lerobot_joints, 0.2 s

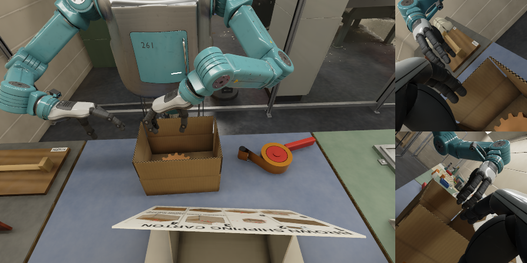R joints 38 51 -38 104 113 -59 -60, 427 -142 212, 5 46 -88, 10 88 47, 96, tips 15 -12 123, 21 102 125, 4 107 126. L joints 60 28 -51 99 86 -79 -36, 440 44 228, 0 -8 -100, 5 100 -8, 58, tips 16 -10 124, 21 -83 126, 4 -83 125. Torso joints 381. Base. Camera 839 125 616, -70 0 -71, 2 100 -2
{"right_j1.pos": 38.4, "right_j2.pos": 50.9, "right_j3.pos": -38.2, "right_j4.pos": 103.5, "right_j5.pos": 112.7, "right_j6.pos": -59.0, "right_j7.pos": -60.3, "right_grip.pos": 100, "right_thumb_x.pos": 15.3, "right_thumb_y.pos": -12.4, "right_thumb_z.pos": 122.9, "right_index_x.pos": 20.5, "right_index_y.pos": 101.7, "right_index_z.pos": 125.5, "right_middle_x.pos": 4.3, "right_middle_y.pos": 106.7, "right_middle_z.pos": 125.6, "left_j1.pos": 60.0, "left_j2.pos": 27.8, "left_j3.pos": -51.0, "left_j4.pos": 98.5, "left_j5.pos": 85.8, "left_j6.pos": -78.7, "left_j7.pos": -35.9, "left_grip.pos": 60, "left_thumb_x.pos": 15.5, "left_thumb_y.pos": -10.5, "left_thumb_z.pos": 124.3, "left_index_x.pos": 21.4, "left_index_y.pos": -83.0, "left_index_z.pos": 125.7, "left_middle_x.pos": 3.8, "left_middle_y.pos": -83.0, "left_middle_z.pos": 125.4, "t1.pos": 380.7, "forward.pos": 0.0, "left.pos": 0.0, "turn_left.pos": 0.0}

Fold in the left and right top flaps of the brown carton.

{"right_j1.pos": 38.5, "right_j2.pos": 50.7, "right_j3.pos": -38.4, "right_j4.pos": 103.8, "right_j5.pos": 112.3, "right_j6.pos": -58.8, "right_j7.pos": -59.9, "right_grip.pos": 100, "right_thumb_x.pos": 15.3, "right_thumb_y.pos": -12.7, "right_thumb_z.pos": 123.3, "right_index_x.pos": 20.8, "right_index_y.pos": 106.4, "right_index_z.pos": 123.9, "right_middle_x.pos": 4.4, "right_middle_y.pos": 107.4, "right_middle_z.pos": 125.3, "left_j1.pos": 59.2, "left_j2.pos": 29.3, "left_j3.pos": -50.3, "left_j4.pos": 99.8, "left_j5.pos": 86.3, "left_j6.pos": -78.5, "left_j7.pos": -35.8, "left_grip.pos": 59, "left_thumb_x.pos": 15.4, "left_thumb_y.pos": -10.9, "left_thumb_z.pos": 124.3, "left_index_x.pos": 21.4, "left_index_y.pos": -82.1, "left_index_z.pos": 125.7, "left_middle_x.pos": 3.8, "left_middle_y.pos": -82.1, "left_middle_z.pos": 125.4, "t1.pos": 380.7, "forward.pos": 0.0, "left.pos": 0.1, "turn_left.pos": 0.0}
